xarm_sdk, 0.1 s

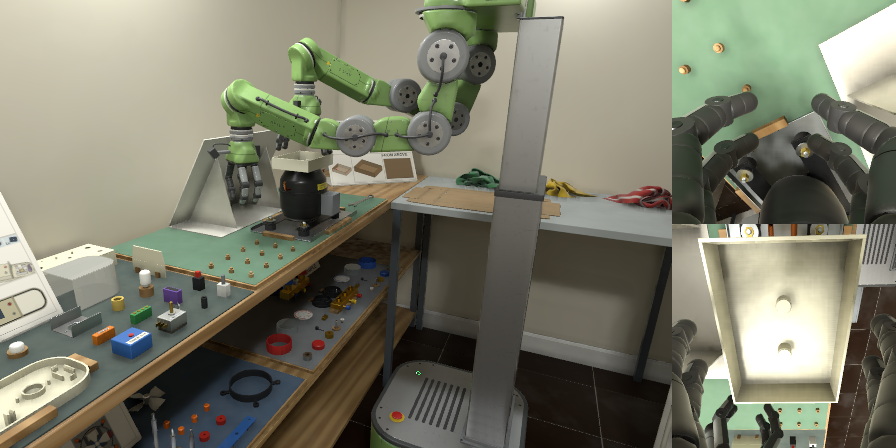R 480 124 1064, 1 0 -100, -100 0 -1, 126, tips 18 -74 147, 18 74 147, -18 74 147, -18 -74 147. L 551 326 952, 0 -1 -100, 87 -50 1, 40, tips 18 28 146, 18 -28 146, -18 -28 146, -18 28 147. Base. Camera -165 1311 1248, 39 -87 -29, -91 -42 2
right.set_servo_cartesian([479.7, 123.7, 1064.5, -179.4, -0.2, -89.8])
right.set_gripper_position(850)
right.move_thumb(18.1, -74.0, 146.5)
right.move_index(18.4, 74.0, 146.8)
right.move_middle(-18.4, 74.2, 147.0)
right.move_ring(-18.4, -73.9, 146.6)
left.set_servo_cartesian([551.3, 325.8, 951.9, 179.6, 0.2, 60.2])
left.set_gripper_position(268)
left.move_thumb(18.5, 27.9, 146.4)
left.move_index(18.4, -27.8, 146.3)
left.move_middle(-18.4, -28.4, 146.3)
left.move_ring(-18.4, 28.0, 146.5)
base.move(0.0, 0.0, 0.0)

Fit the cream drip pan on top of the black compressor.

right.set_servo_cartesian([479.7, 125.1, 1087.8, -179.5, -0.3, -89.8])
right.move_thumb(18.1, -74.2, 146.5)
right.move_index(18.4, 74.3, 146.8)
right.move_middle(-18.4, 74.1, 147.0)
right.move_ring(-18.4, -73.8, 146.7)
left.set_servo_cartesian([538.1, 350.9, 972.9, 179.8, 0.3, 60.1])
left.set_gripper_position(267)
left.move_thumb(18.5, 27.8, 146.4)
left.move_index(18.4, -27.7, 146.3)
left.move_middle(-18.4, -28.9, 146.3)
left.move_ring(-18.4, 27.6, 146.5)
base.move(0.1, 0.0, 0.0)
